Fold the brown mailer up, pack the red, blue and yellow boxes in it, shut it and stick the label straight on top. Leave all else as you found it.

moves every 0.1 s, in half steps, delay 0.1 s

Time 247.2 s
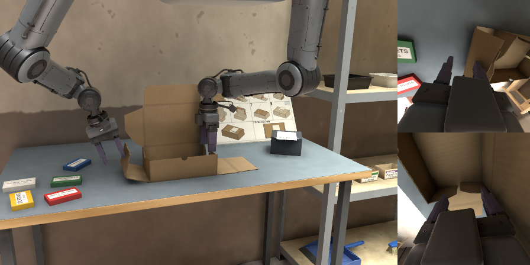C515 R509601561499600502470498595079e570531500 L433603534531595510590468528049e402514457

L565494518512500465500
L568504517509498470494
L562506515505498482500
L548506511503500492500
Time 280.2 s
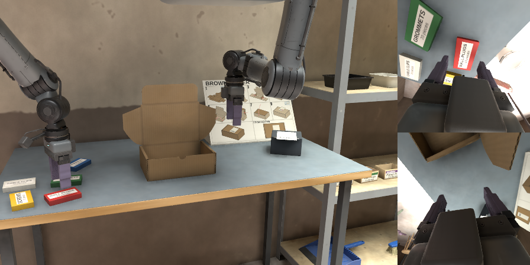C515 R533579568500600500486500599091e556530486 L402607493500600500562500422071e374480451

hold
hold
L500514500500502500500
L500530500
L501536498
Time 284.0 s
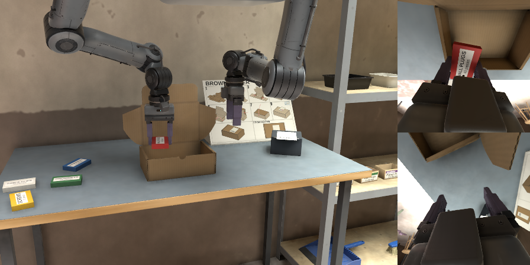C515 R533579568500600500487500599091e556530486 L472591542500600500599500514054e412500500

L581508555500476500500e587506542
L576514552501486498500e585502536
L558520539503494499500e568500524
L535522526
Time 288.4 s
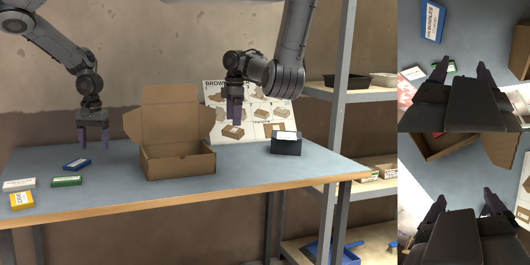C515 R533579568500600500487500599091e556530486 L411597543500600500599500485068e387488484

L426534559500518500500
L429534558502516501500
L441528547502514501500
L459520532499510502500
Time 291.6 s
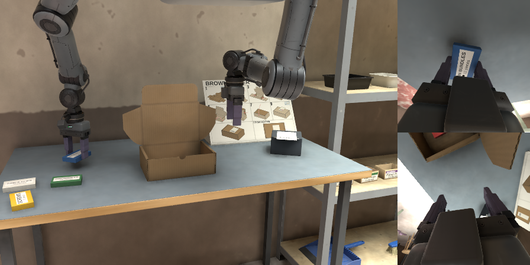C515 R533579568500600500487500599091e556530486 L393609558500600500595500469055e405489505

L540430466501478498500e424466441
L547436462501476498500e442470451
L556452456498476499500
L563470451498476499500
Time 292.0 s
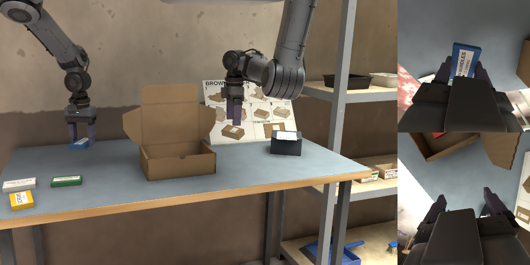C515 R533579568500600500487500599091e556530486 L402594550500600500599500487055e389481493

L569486448498476499500
L574496448500474500500
L580500457500474500500
L583500474501476498500
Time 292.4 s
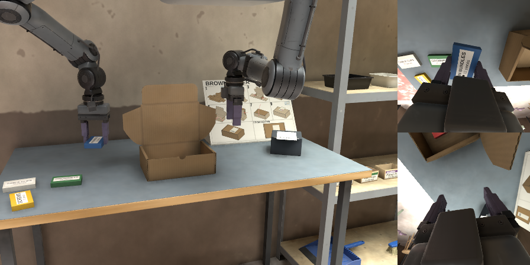C515 R533579568500600500487500599091e556530486 L418591539499600500600501506055e385482486

L584500497500478500500e526520525
L586502512498478499500e540522541
L590500525498480499500e548524547
L593500527500484500500e554526549
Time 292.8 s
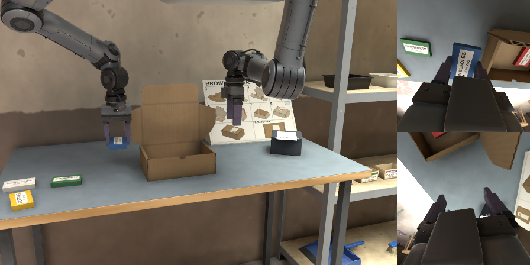C515 R533579568500600500487500599091e556530486 L437591539500600500597500524055e390487490

L595500528500490500500e560524550
L594500530500496500500e566520549
L592506528e570518547
L587514528
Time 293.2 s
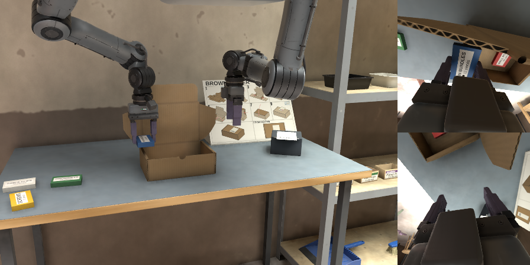C515 R533579568500600500487500599091e556530486 L458591545500600500595500530055e404492501

L570520521
L550522515
L526516508
L509506504
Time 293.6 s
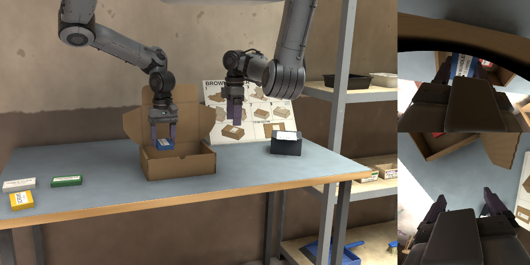C515 R533579568500600500487500599091e556530486 L472596550500600500595500530055e418496508

hold
hold
L498524499
L499546497
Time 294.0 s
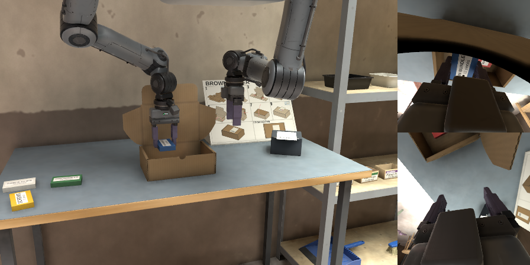C515 R533579568500600500487500599091e556530486 L472597550500600500595500530055e419497509

L502554497
L501554498
L500554500
L498552499
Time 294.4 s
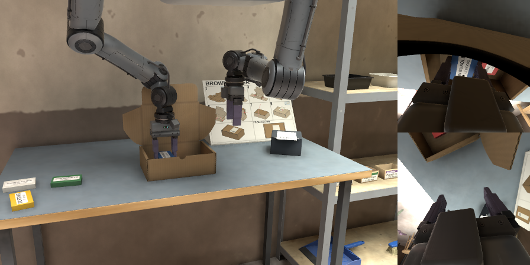C515 R533579568500600500487500599091e556530486 L472609549500600499595500530055e424501507

L501540498e522510500
L501528498500500500511
L501514503
hold
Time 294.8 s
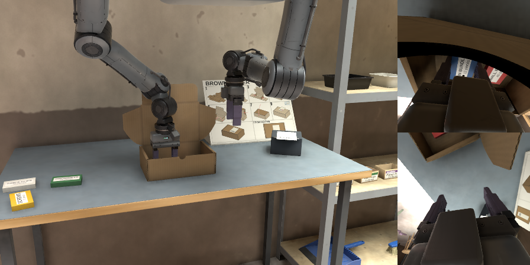C515 R533579568500600500487500599091e556530486 L472617549500600499596500530055e429504507

hold
hold
hold
L500492500
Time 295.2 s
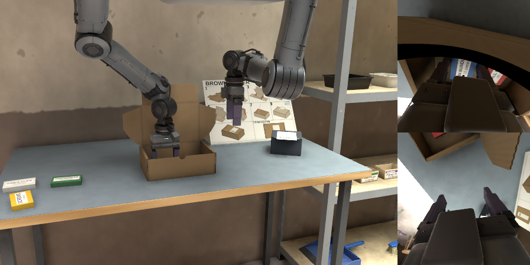C515 R533579568500600500487500599091e556530486 L472617549500600500596500530066e429504507

L500456500
L498418499
L492406497e446466505
L487414491500500500506e450466502
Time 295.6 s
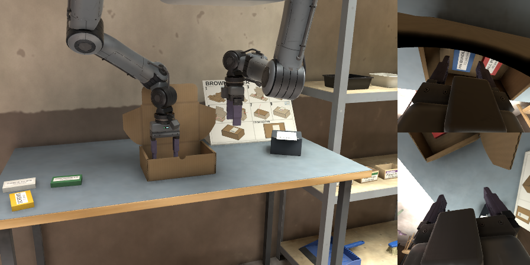C515 R533579568500600500487500599091e556530486 L472605549500600500596500530066e423501507

L473436479
L456460465
L436480452500498500500
L423492443500496500500
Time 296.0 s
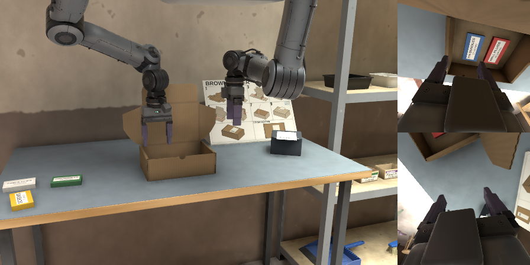C515 R533579568500600500487500599091e556530486 L465592544500600500595500530072e411496504

L416500438497494501500e425484439
L416502438498494499500e429478437
L417504441500494500500
L417510441500494500500
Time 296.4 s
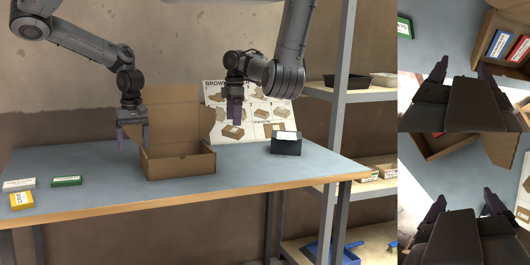C515 R533579568500600500487500599091e556530486 L446592530500600500594500534072e394492491

L414514444500494500500
L413518446500494500500
L413518446500494500500e460472434
L414518444500492500500e465470438
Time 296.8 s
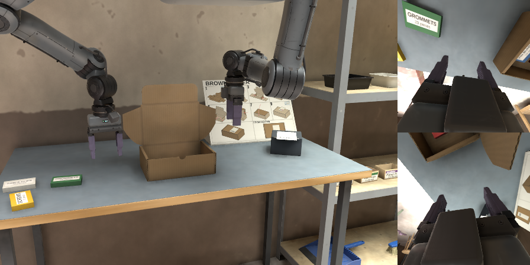C515 R533579568500600500487500599091e556530486 L427596518500600500592500538072e383487475

L413518446500492500500e469470438
L413520446500494500500
L413520446500494500500
L415518447500494500500
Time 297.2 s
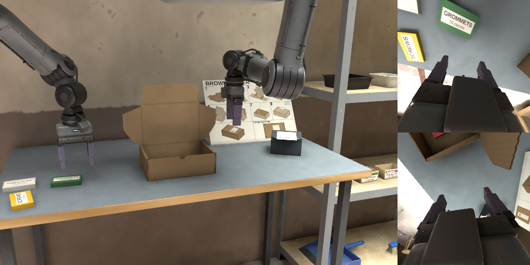C515 R533579568500600500487500599091e556530486 L408600506500600500590500543072e376481461

L413518446500492500500
L415518447500492500500
L414518444500494500500
L417516448500494500500
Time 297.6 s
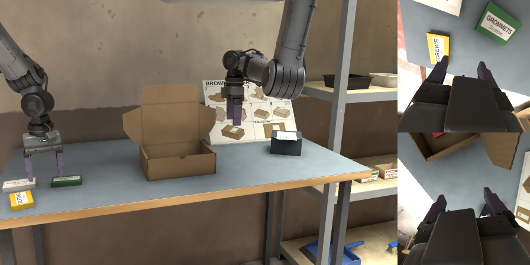C515 R533579568500600500487500599091e556530486 L389604494500600500588500548072e373476450

L433514457
L453510470500496500500e497490491
L477506487e497492501
L492500497
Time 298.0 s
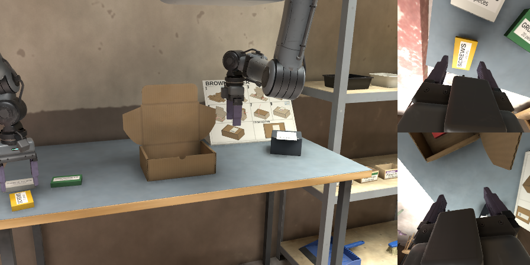C515 R533579568500600500487500599091e556530486 L375607485500600500586500551072e372474445

hold
hold
L502516501500502500500
L502530501
L502534501
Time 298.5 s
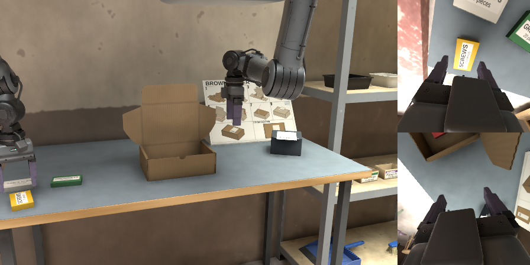C515 R533579568500600500487500599091e556530486 L375608485500600500586500551072e372474446

L499534502
L499534502
L500532500
L500518500
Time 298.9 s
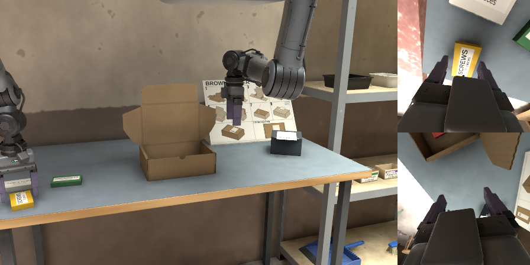C515 R533579568500600500487500599091e556530486 L375616485500600500586500551072e374480450

hold
hold
L500500500502500501460
L502500501500500500460
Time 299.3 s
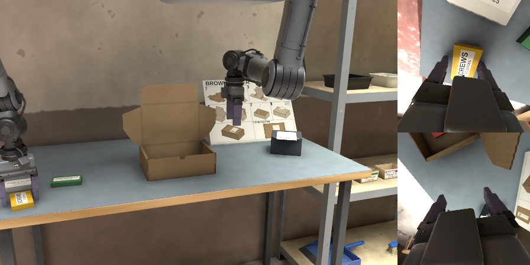C515 R533579568500600500487500599091e556530486 L375618485500600500586500551072e375482451

L501500498500500500460
hold
L498500499500502500460
L500500500500502500490
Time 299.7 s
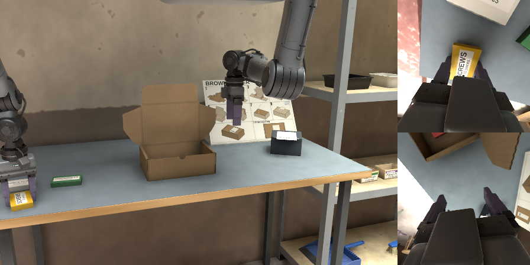C515 R533579568500600500487500599091e556530486 L375618486500600500586500551056e375482450

L505480503500500500490
L512442508500498500490
L520416516500500500500
L538410526500504500500
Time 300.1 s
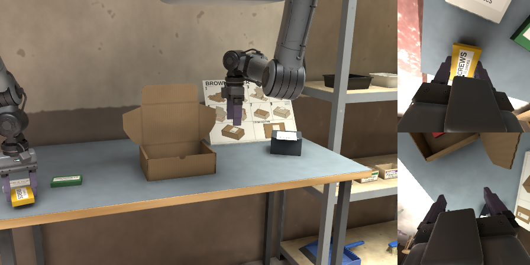C515 R533579568500600500487500599091e556530486 L376612486500600500586500550056e373478448

L556422535500506500500
L563436543498506499500
L568454546498506499500e498496525
L576472552500506500500e504512541
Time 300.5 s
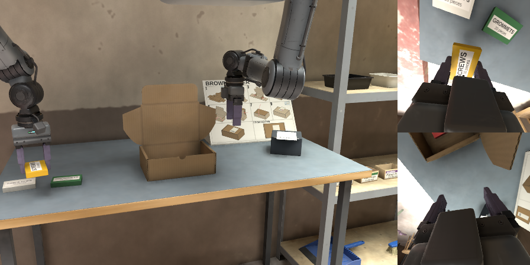C515 R533579568500600500487500599091e556530486 L387595493500600500588500547056e371470445

L586488556500506500500e510528553
L590496556500506500500e516538562
L589498561500506500500e522542568
L589500561500506500500e527540574
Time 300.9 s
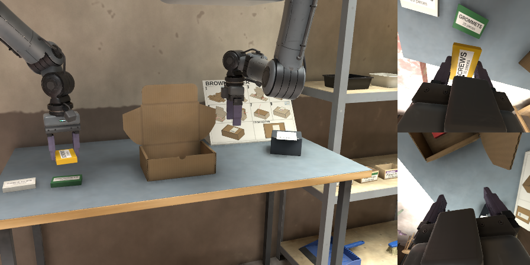C515 R533579568500600500487500599091e556530486 L405591505500600500590500543056e373475456

L590500559500506500500
L589500558500508500500
L589500558500508500500
L590500559500506500500
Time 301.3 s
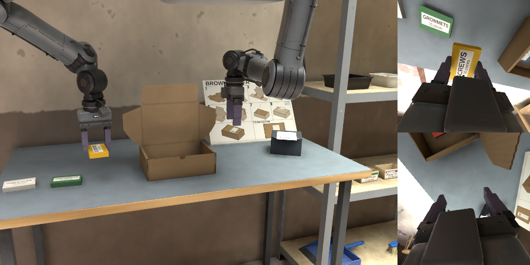C515 R533579568500600500487500599091e556530486 L425591518500600500592500538056e380484472

L590500559500506500500e557528580
L590498559500506500500e561522580
L588498560500506500500e566520574
L589500558500506500500e574520569
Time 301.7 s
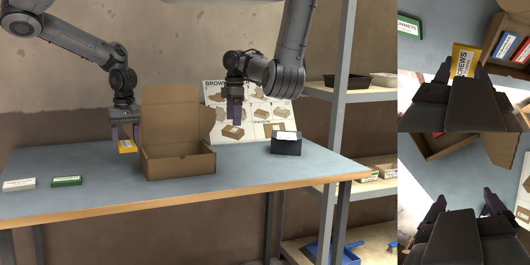C515 R533579568500600500487500599091e556530486 L445591532500600500594500534056e393491490

L589504558500506500500e577518564
L587510557e582516558
L572516547e573514545
L552522533e557512529
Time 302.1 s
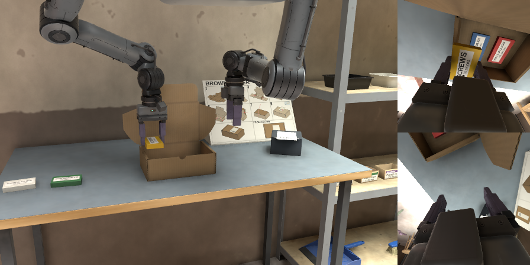C515 R533579568500600500487500599091e556530486 L465592544500600500595500530056e410495505

L528520519
L512508508
hold
hold
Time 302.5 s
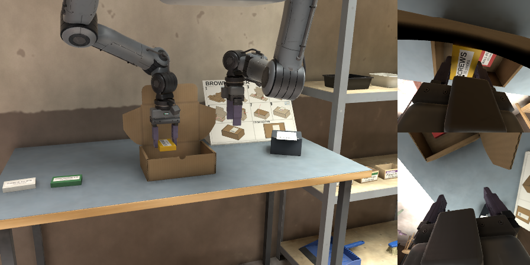C515 R533579568500600500487500599091e556531486 L473596549500600500595500530056e419497509

hold
L500528500
L498554499
L499564497
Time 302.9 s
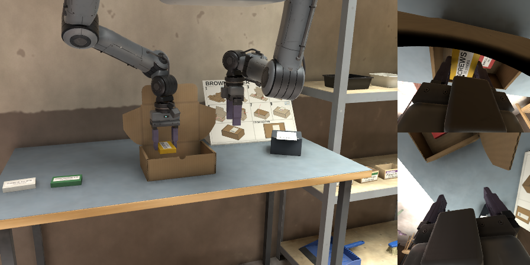C515 R533579568500600500487500599091e556531486 L473600549500600500595500530056e420498509

L500560500
L499548502
L500534500500500500511
L500516500
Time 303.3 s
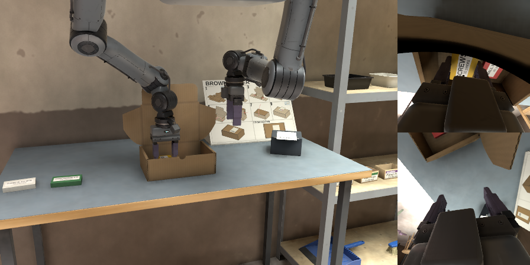C515 R533579568500600500487500599091e556531486 L473612549500600500595500530056e426502507

L500504500
hold
L500494500
L500460500500502500500e477480506
